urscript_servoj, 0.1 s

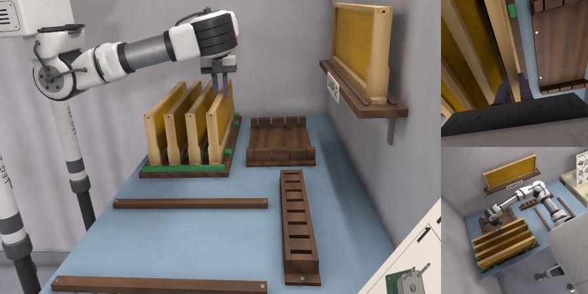R joints 4 100 -87 106 100 -90 13, 553 368 174, 0 0 -100, 100 -1 0, 18. Torso joints 646. Base. Camera 714 -818 458, -14 92 -36, 99 12 -7
servoj([0.0691, 1.7482, -1.5225, 1.8517, 1.7523, -1.5731, 0.2211])
rq_move(213)
set_torso([0.646])
set_base([0.000, 0.000, 0.0000])

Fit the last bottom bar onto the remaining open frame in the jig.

servoj([0.0664, 1.7464, -1.5276, 1.8495, 1.7503, -1.5730, 0.2203])
rq_move(181)
set_base([0.000, 0.000, 0.0001])
